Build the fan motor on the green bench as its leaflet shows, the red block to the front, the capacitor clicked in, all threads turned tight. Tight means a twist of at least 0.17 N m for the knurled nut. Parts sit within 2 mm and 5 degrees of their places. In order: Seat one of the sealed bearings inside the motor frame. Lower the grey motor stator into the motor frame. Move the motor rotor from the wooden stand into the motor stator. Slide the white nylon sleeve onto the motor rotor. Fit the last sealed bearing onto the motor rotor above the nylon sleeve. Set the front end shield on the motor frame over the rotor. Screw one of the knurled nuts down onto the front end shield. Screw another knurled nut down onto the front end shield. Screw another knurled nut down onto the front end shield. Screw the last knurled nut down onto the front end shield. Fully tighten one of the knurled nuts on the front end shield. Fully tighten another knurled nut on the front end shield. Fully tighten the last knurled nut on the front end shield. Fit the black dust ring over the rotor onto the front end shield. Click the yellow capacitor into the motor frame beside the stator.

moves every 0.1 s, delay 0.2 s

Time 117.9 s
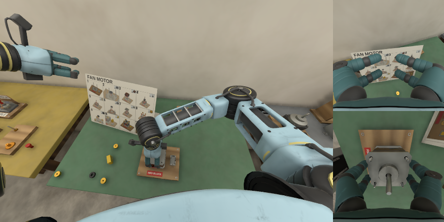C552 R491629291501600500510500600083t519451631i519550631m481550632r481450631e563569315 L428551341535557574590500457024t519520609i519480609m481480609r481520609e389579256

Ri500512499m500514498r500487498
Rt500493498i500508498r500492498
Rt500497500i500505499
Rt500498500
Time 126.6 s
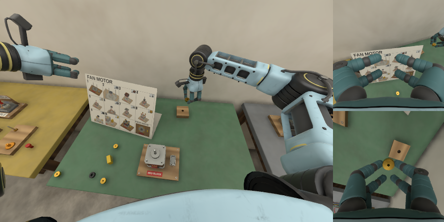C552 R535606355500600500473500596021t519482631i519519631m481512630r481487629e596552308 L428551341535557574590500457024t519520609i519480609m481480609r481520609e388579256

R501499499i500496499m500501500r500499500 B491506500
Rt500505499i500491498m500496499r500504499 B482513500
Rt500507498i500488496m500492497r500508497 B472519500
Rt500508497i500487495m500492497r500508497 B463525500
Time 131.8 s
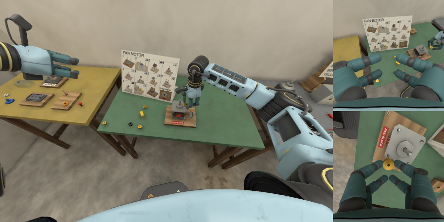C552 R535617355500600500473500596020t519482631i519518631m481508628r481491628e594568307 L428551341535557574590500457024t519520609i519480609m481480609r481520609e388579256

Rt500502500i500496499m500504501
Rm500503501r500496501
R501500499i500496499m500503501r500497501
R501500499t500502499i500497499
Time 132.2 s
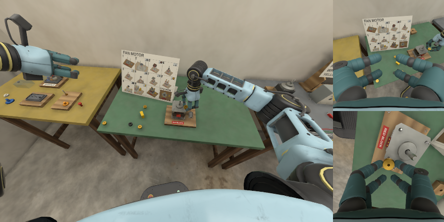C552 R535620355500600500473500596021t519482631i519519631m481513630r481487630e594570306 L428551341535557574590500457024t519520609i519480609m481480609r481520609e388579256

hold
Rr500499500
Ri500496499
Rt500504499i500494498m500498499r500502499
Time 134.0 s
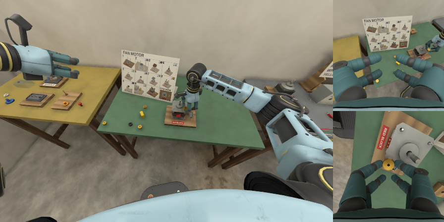C552 R535623355500600500473500596021t519482631i519519631m481514630r481486630e594571306 L428551341535557574590500457024t519520609i519480609m481480609r481520609e388579256

R501506499t500503499i500494498m500499500r500501500
R501505499t500504499i500493498m500498500
R500499499t500505499i500492498m500496499r500503499
Rr500503499
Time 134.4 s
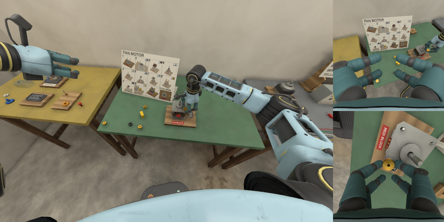C552 R535625355500600500473500596021t519482631i519519631m481514630r481486630e594571306 L428551341535557574590500457024t519520609i519480609m481480609r481520609e388579256

hold
hold
hold
hold
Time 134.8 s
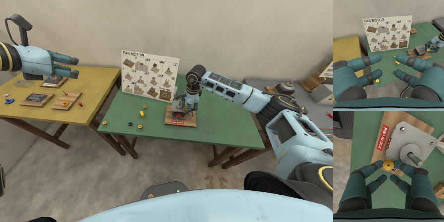C552 R535625355500600500473500596020t519482631i519519631m481511629r481489629e594571306 L428551341535557574590500457024t519520609i519480609m481480609r481520609e388579256

R501500497500515500500i500493498m500501500r500499500
R501500494500532500500t500503499i500494498m500502501r500498501
R501500491500552500500i500495499m500503501r500497501
R499500488500566500500t500502499i500496499m500503501r500497501
R497500487501575500500m500503501r500497501
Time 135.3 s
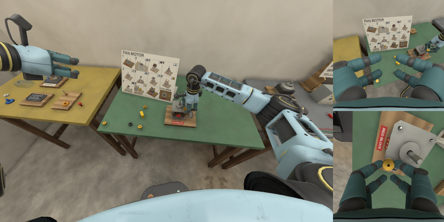C552 R535625354500600500484500599020t518482631i519519631m481511629r481489629e594572306 L428551341535557574590500457024t519520609i519480609m481480609r481520609e388579256

R494500488501580500500i500497499
R492500489500582500500
R490500491500582500500i500496499
R489500494500582500500i500494498m500499499r500501499
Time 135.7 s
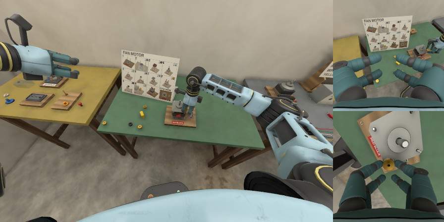C552 R534625350500600500564500577021t518482631i519519632m481514630r481485630e595575304 L428551341535557574590500457024t519520609i519480609m481480609r481520609e388579256

R488500496500581500500t500503499i500492498m500498499r500502499
R489500498500573500500
R491500500500561500500i500494498
R494500500500541500500t500501500i500498500m500500501r500500501
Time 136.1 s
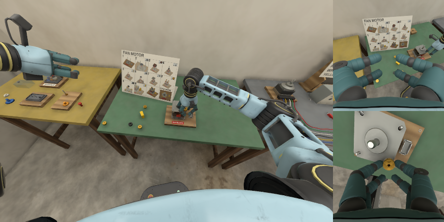C552 R530625349500600500600500500021t518482631i519519631m481514630r481486630e592578304 L428551341535557574590500457024t519520609i519480609m481480609r481520609e388579256

R497500500501523500500t500499500i500502500m500502500r500498500
Rt500497500i500504500m500505500r500495500
R500499499t500496500i500504500m500505500r500495500
R500499499500501500500
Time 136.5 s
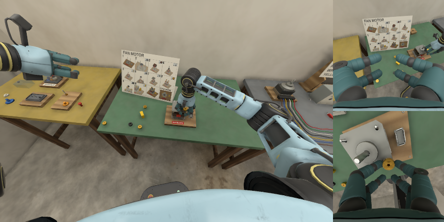C552 R528625349500600500590500457023t518481631i519520632m481514630r481486630e590579304 L428551341535557574590500457024t519520609i519480609m481480609r481520609e389579256

Rt500499500i500501500m500504501r500496501
Rm500504501
R501500499500497500500
R503499498500484500500m500502500r500498500
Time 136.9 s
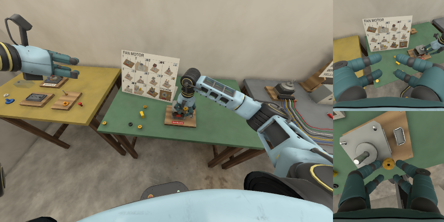C552 R528625349500600500589500455029t518478631i519523632m481519630r481481630e590579305 L428551341535557574590500457024t519520609i519480609m481480609r481520609e388579256

R506499497500467500500e505498498
R509499497500447500500e508495498
R512500499500433500500m500501500r500499500e510493498
R513500501500424500500
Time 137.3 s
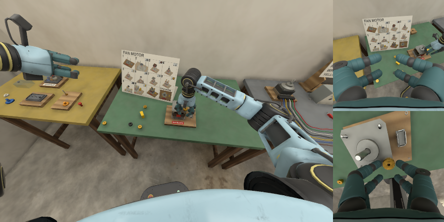C552 R529625349500600500598500482029t518478631i519523632m481521631r481479631e591579304 L428551341535557574590500457024t519520609i519480609m481480609r481520609e389579256

R513500503500420500500
R512499506500418500500
R510499508499418500500
R508499510499418500500
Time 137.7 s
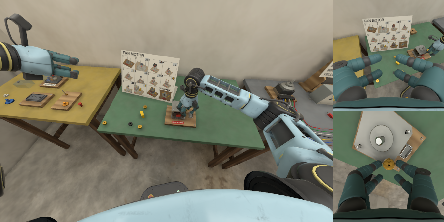C552 R533625349500600500586500551029t518478631i519523632m481522631r481478631e594576304 L428551341535557574590500457024t519520609i519480609m481480609r481520609e388579256

R505499511500419500500t500504500i500494499m500496500r500504500
R503500510500426500500
R501499509500440500500t500504500
R501499503500474500500t500505498i500492497m500493498r500507498
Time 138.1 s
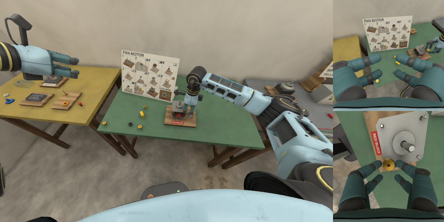C552 R535625353500600500516500599025t518480631i519521631m481521631r481480631e595573305 L428551341535557574590500457024t519520609i519480609m481480609r481520609e388579256

R500499497500512500500t500515494i500477490m500479491r500521491
R500500491500545500500t500523489i500466482m500469483r500531483
R499499488500565500500t500520491i500470485m500477487r500523487
R497499487501575500500t500518492i500473487m500487493r500513493
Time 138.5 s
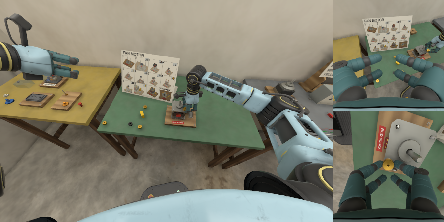C552 R535625354500600500491500600019t518482630i519518630m481508627r481492627e594571305 L428551341535557574590500457024t519520609i519480609m481480609r481520609e388579256

R494499488501580500500t500515495i500476490m500491496r500509496
R492499489501582500500t500514495i500478491m500493497r500507497
R490499491500582501500t500512496i500480492m500494498r500506498e492513499
R489499493500582501500t501511496i500482493m500496499r500504499e489515500
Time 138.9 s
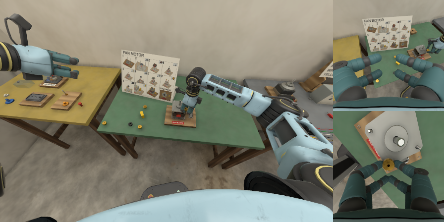C552 R534625350500600500565499576019t518483630i519518631m481506626r481494626e595573304 L428551341535557574590500457024t519520609i519480609m481480609r481520609e388579256

R488499496500581500500t501509498i500485495m500499500r500501500
R488499498500576500500t500507498i500487496m500501501r500499501
R490499500500564500500t500505499i500491498m500501501
R496499499500528500500t500502499i500497499m500500499
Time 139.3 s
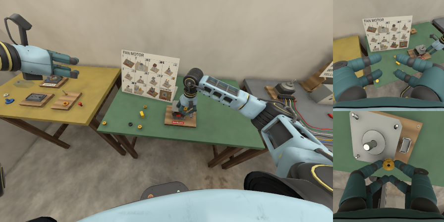C552 R530625349500600500600500499019t519483631i519518631m481507627r481493627e593577304 L428551341535557574590500457024t519520609i519480609m481480609r481520609e388579256

R502499498500490500500t500499499i500501499m500500499r500500499
R507500497500456500500t500497499i500503499m500502499r500498499
R511499498500435500500t500497500i500503500m500503500r500497500
R513499500500424500500r500497500
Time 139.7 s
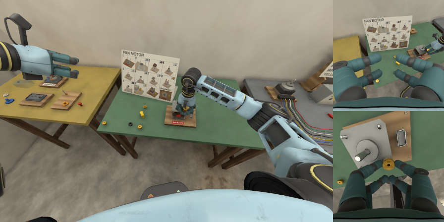C552 R529625349500600499596500473022t519481631i519520631m481508627r481493628e591579304 L428551341535557574590500457024t519520609i519480609m481480609r481520609e389579256

R513500503500420500500t500499500m500504501r500496501
R512500506500419501500m500508502r500492502
R510500508500418501500t500499500m500509503r500491503
R508499510500418500500m500509503r500491503
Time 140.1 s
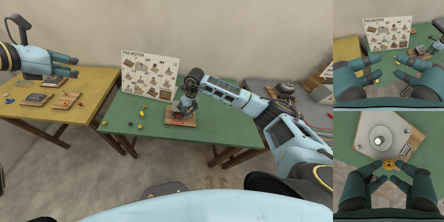C552 R533625350500600500581500558027t519479630i519522631m481512628r481488628e594575304 L428551341535557574590500457024t519520609i519480609m481480609r481520609e388579256

R506499511500419500500t500503501i500495500m500502503r500498502
R503499511500425500500
R501500509500437500500t500504501m500498501
R500499503500472500500t500507497i500489496m500489496r500511496
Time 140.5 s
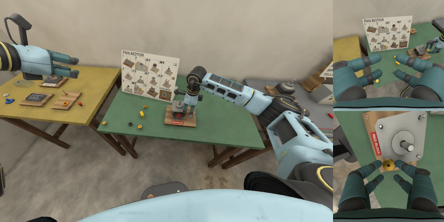C552 R535625353500600500519500598025t519480631i519520631m481519631r481481631e595572305 L428551341535557574590500457024t519520609i519480609m481480609r481520609e388579256

R501499497500510500500t500515494i500477490m500478490r500522491
R501499492500544500500t500516493i500475488m500477489r500523489
R499499488500565500500t500511496i500480492m500489495r500512495
R497499487500575500500i500483494m500495499r500505499
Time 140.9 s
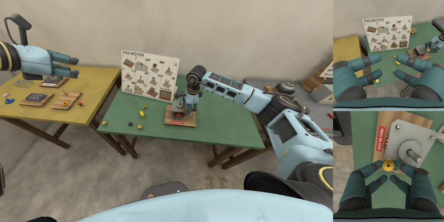C552 R535625354500600500492500600019t519482630i519518631m481506627r481494627e595571305 L428551341535557574590500457024t519520609i519480609m481480609r481520609e389579256

R494498487500580500500t500508498i500487496m500499500r500501500e497513496
R492499489500581500500t500506499i500489497m500501501r500499501
R490499491501582500500t500504499i500491497m500503501r500497501
R489499493501582500500t500503499i500493498m500504502r500496502
